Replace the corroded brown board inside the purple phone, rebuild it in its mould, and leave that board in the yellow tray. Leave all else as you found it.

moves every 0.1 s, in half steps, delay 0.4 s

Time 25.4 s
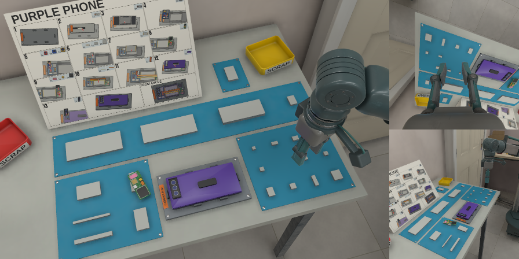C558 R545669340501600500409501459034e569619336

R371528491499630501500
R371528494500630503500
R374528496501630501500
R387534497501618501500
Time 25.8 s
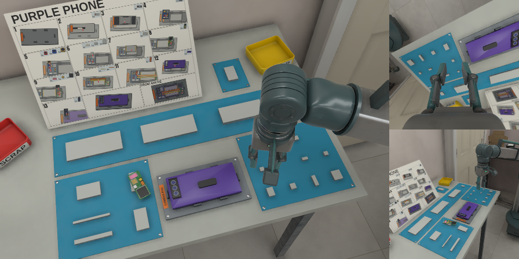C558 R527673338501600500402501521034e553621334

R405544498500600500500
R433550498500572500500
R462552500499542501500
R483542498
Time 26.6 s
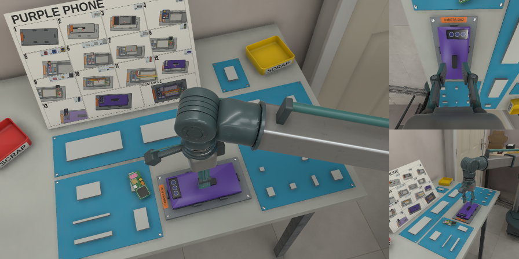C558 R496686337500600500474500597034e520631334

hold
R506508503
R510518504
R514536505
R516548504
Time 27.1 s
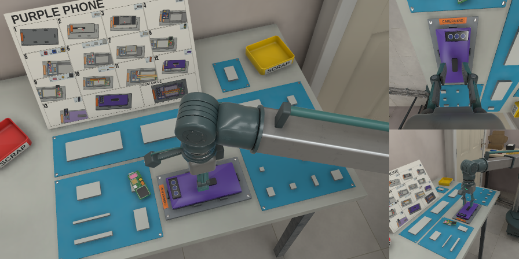C558 R496688337500600500476500597034e520634334

R511546503
R507534501
R501520501
hold
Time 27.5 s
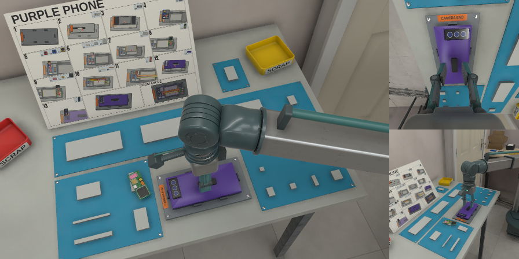C558 R497692338500600500476500597034e522638334

hold
hold
R500502500500498500490
R500502500500498500490
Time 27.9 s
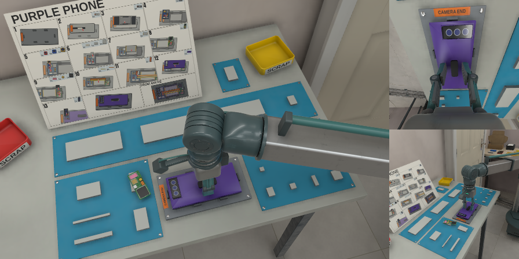C558 R498697338500600500476500597034e523642335

R500502500500500500490
hold
R500502500500500500490
R500502500500500500490
R500502500500500500490
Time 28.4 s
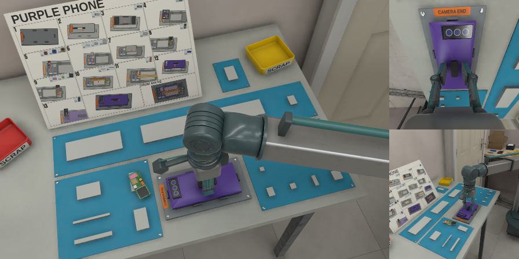C558 R498696338500600500475500597031e523642335

R500502500500500500488
hold
hold
hold
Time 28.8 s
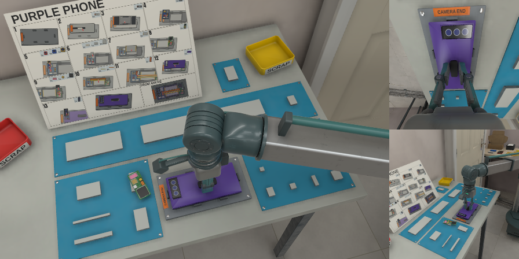C558 R498696338500600500475500597016e523642335

hold
R500500500
R500498500
R500494500
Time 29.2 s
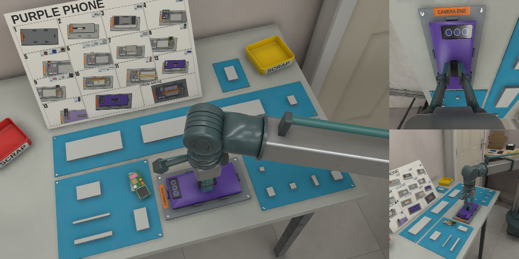C558 R498696338500600500475500597015e523642335

R500490500
hold
hold
R499498499
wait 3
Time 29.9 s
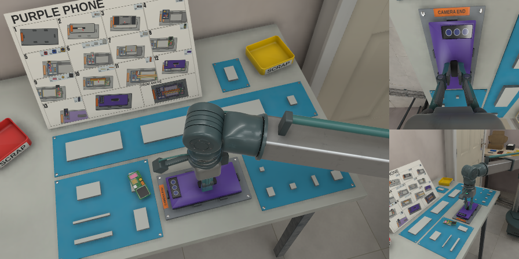C558 R498695338500600500475500597015e523641335

R501488501
R503478506
R512474525
R523480549
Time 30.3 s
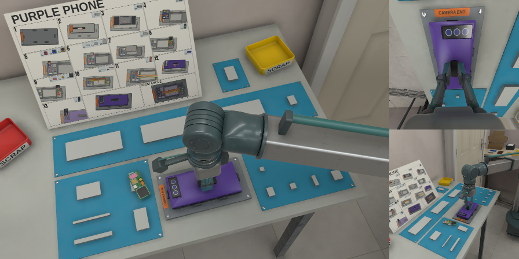C558 R498695338500600500475500597015e523641334

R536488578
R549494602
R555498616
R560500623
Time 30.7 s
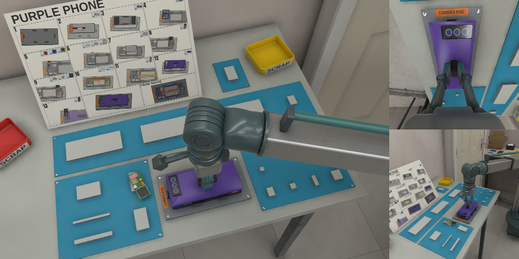C558 R499692340500600500475500597015e524638337

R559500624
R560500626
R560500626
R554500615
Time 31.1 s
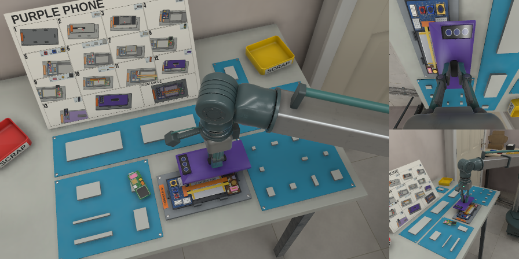C558 R507691355500600500475500597016e532637352

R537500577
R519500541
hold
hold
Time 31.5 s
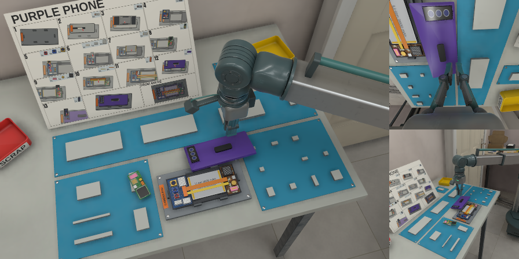C558 R515691373500600500475500597007e539637366

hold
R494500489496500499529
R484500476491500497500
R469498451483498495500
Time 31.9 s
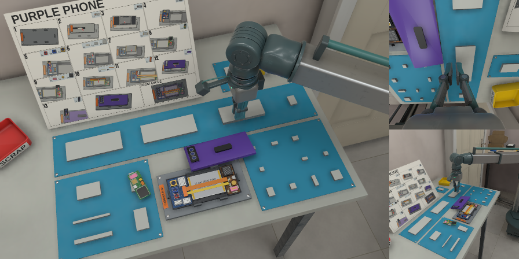C558 R520691383500600500475500597007e543637374

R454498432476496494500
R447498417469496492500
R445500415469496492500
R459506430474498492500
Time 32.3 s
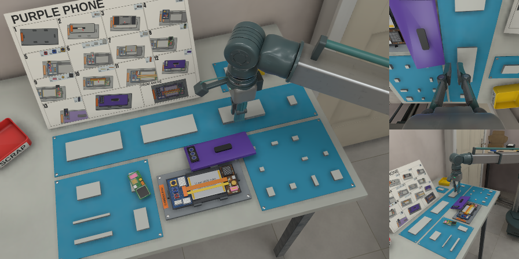C558 R518691380501600496475504597024e541637374

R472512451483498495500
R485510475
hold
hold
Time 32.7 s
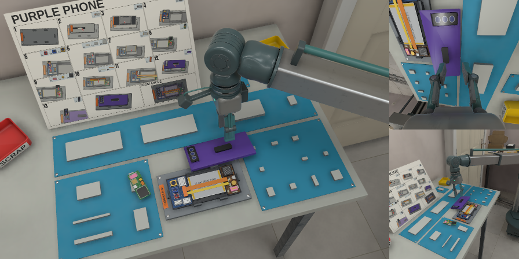C558 R510691368505598482474519595036e533638371

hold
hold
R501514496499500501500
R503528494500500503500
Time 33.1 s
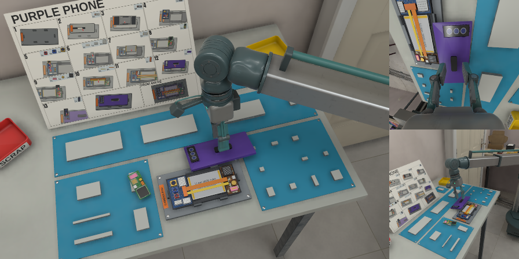C558 R508692364506597476473525593036e528640370

R503534491
R501532493
R501522496
hold
R501504499
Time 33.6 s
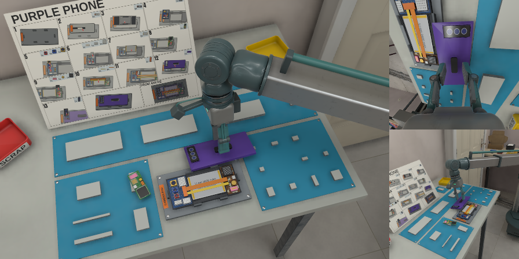C558 R508695363506597476473525593036e528641369

R501502499500500500472
hold
hold
hold
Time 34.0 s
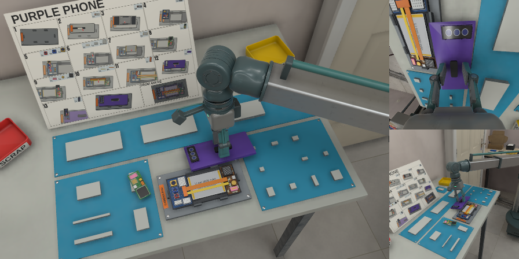C558 R508698362505597476473524593036e529645368

hold
hold
hold
hold
hold
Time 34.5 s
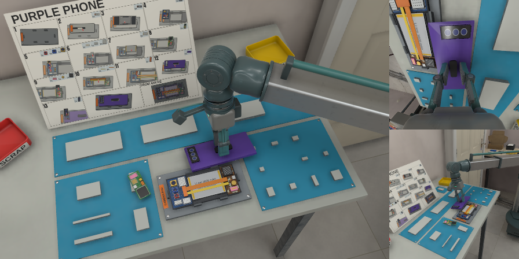C558 R508698362505597476473524593015e529645368

hold
R499492499
R500478503
R506464514503500500500
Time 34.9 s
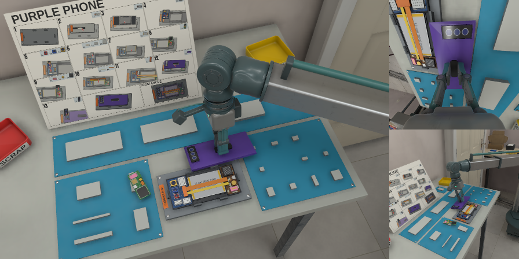C558 R508698362505597476473524593015e529645368

R518458533507500501500
R533468561513502504500
R548482586520502505500
R558492605524504506500
R561498610527504506500
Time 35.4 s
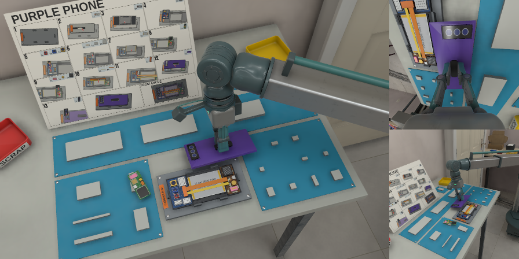C558 R509694363505597477473523593015e529642369

R557504606526504505500
R551510592524502504500
R534526566
R519538538510500501500
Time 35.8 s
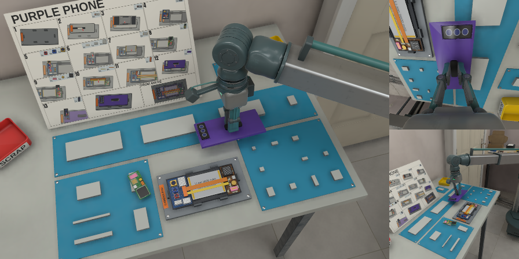C558 R517691379502599489474511596015e540638377

R507538515
R503528506
R501516501
hold
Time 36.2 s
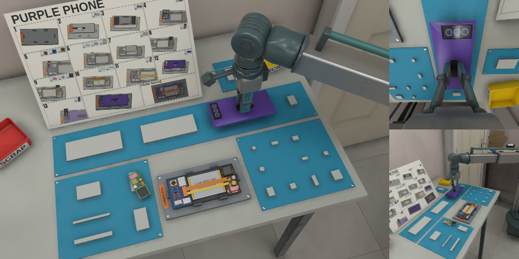C558 R524694391500600499475501597015e547640382

hold
hold
R500500500500500500500
hold
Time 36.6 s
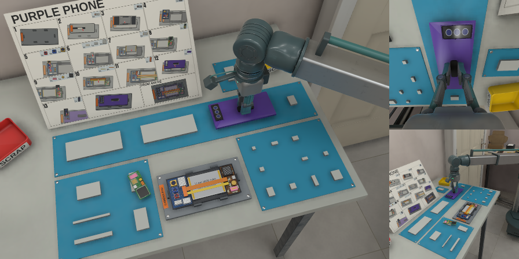C558 R524698392499600500475500597015e548643382

hold
hold
R500500500500500500510
R500500500500500500507
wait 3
R500492500501500499500
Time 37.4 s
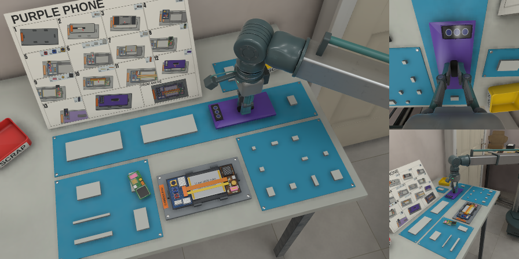C558 R524698392499600500475500597015e548643382

R499480499
R491468486499502504500
R479462469495502514510
R464468442492500529500
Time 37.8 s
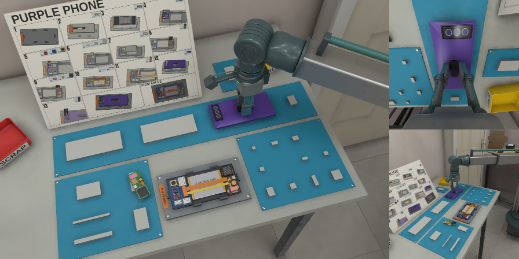C558 R524698392499600500475500597022e548643382

R448478418488500541500
R438488397487500551500
R430494387485500557500
R428496385485500560500
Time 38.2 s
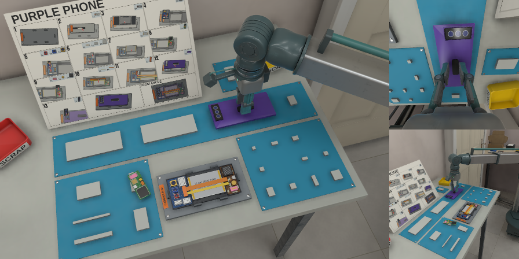C558 R523694390497600499476500597022e548640381

R426496383485500560500
R428498385485500560500
R429498383485500560500
R429500383483500561500
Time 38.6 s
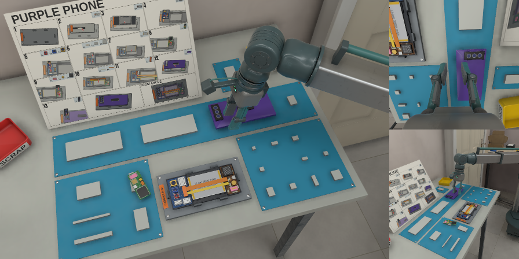C558 R513691373469595492475500597032e554641368

R429500383485500560500
R433500393485500557500
R441504405486500550500
R459510433490500537500
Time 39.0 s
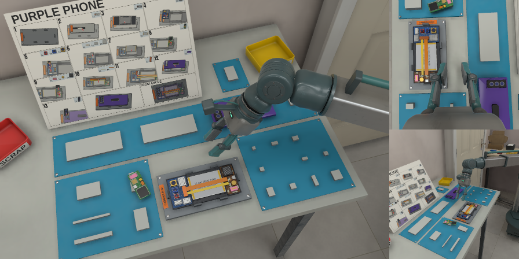C558 R502691357444581486475500597032e558646358

R473520458
R488520481497500511500
hold
hold
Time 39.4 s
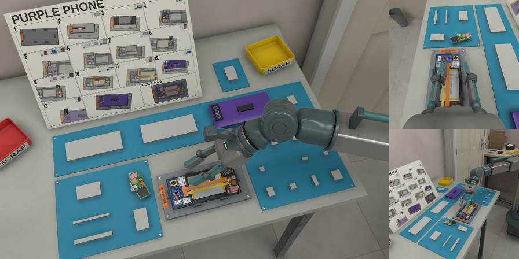C558 R490691338420556479475500597032e560660343

hold
hold
R500506500
R500512500
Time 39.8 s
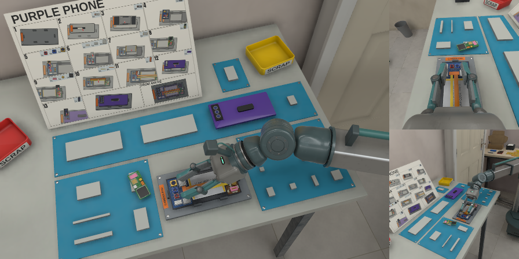C558 R488694334416550479475500597032e560665341

R500516500
R500516500
R500512500
R500510500
hold
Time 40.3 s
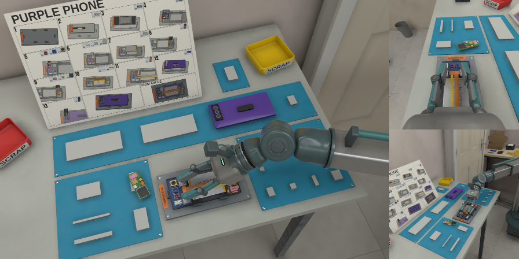C558 R488695334416550478475500597032e560666341

hold
hold
R500500500500502500489
hold
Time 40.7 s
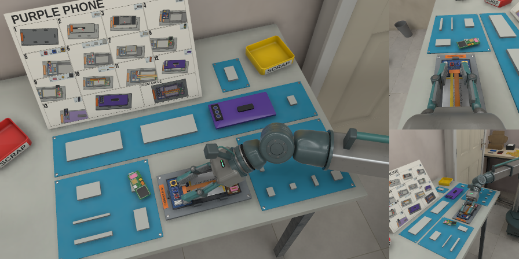C558 R488697334416550478475500597032e560668341

hold
hold
hold
R500500500500500500495
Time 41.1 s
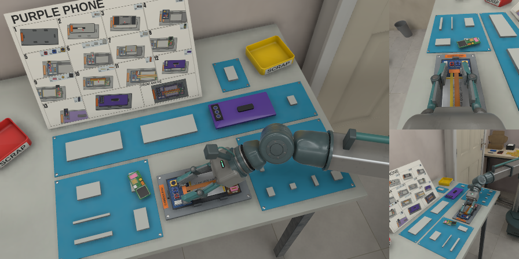C558 R488697334416550479475500597029e560668341

hold
R500496500
R500492500
R500490500
R500488500
hold
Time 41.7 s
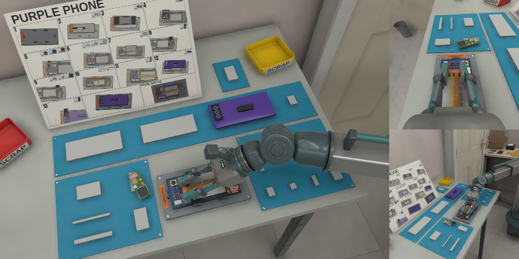C558 R488697334416550479476500597025e560668341

hold
hold
hold
R500492503
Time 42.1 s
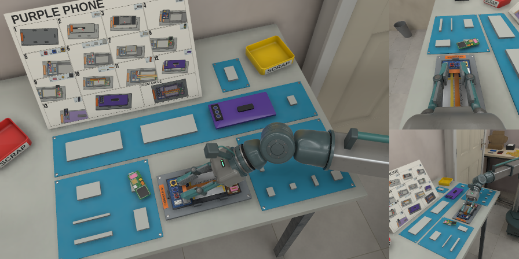C558 R488695334416550479476500597025e560666341

R497486509
R492486529
R486492553
R478496584
R474500603
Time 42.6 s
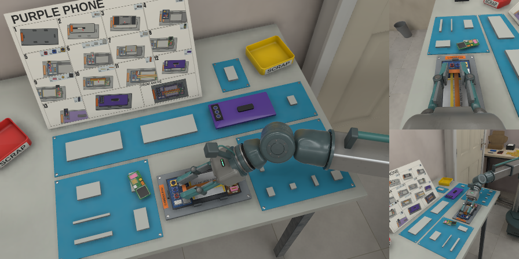C558 R488694335416550479476500597025e560665341

R474506603
R477514591
R485528560
R491538533
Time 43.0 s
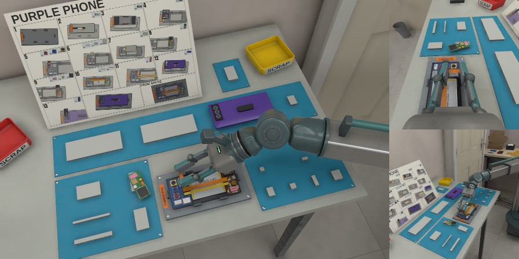C558 R485693345416550479476500597025e557665351

R496536513500500500500
R499528504
R500516503
hold
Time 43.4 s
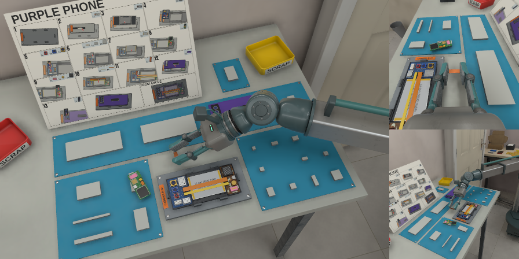C558 R482696357416550479476500597025e554666361

hold
hold
R500502500500500500510
hold
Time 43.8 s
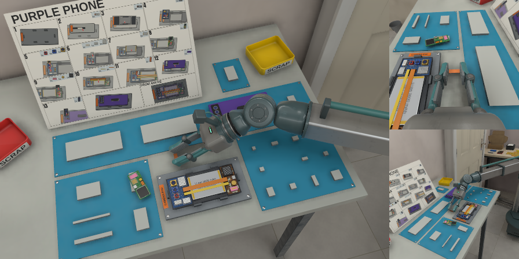C558 R482700358416550479476500597025e554671362

hold
hold
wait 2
R499494501
R500482500
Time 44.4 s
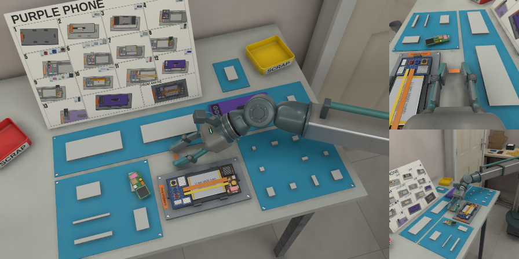C558 R482700357416550479476500597035e554671362

R507470498
R521460492
R542464485501500496494
R570474475501500493500
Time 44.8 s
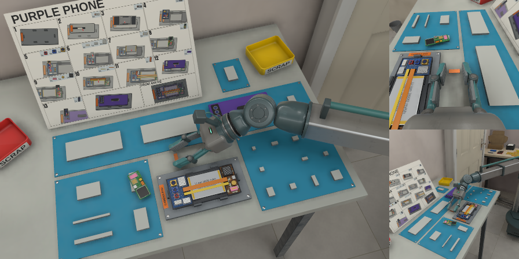C558 R482700358416550479476500597035e554670362

R595486466503500491500
R614494462503500491500
R614500462503500491500
R605500465501500493500
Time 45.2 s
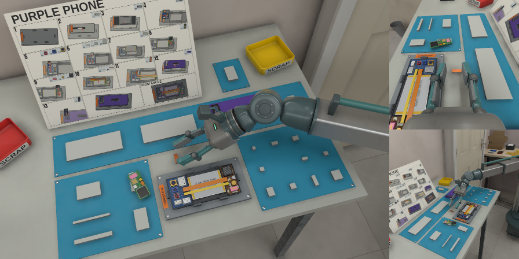C558 R487694356417551479476500597035e559665360

R584502469501500493500
R559506479
R534506488
hold
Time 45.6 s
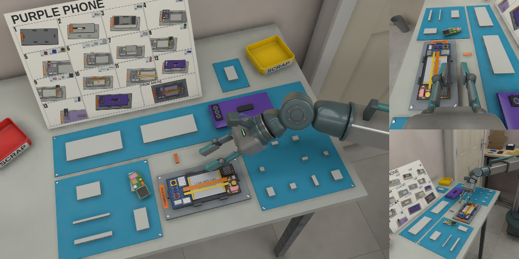C558 R505693350419555480476500597029e575662354

hold
R501502499
hold
hold
